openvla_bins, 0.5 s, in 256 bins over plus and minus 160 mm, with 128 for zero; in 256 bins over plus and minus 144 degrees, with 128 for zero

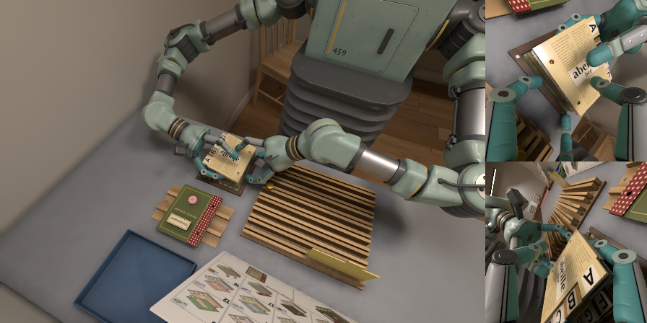R -36 1 653, 85 53 1, -28 44 85, 65, tips 0 -41 147, 35 20 146, -35 20 147. L 23 -4 674, -66 17 73, -63 -65 -41, 84, tips 0 50 147, 43 -24 147, -44 -25 147. Base. Camera 588, 2 -59 -81

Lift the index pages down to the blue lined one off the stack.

128 128 128 128 128 128 116 128 128 128 128 128 128 128 128 128 129 128 127 128 128 128 152 128 128 128 128 128 128 128 128 128 128 128 128
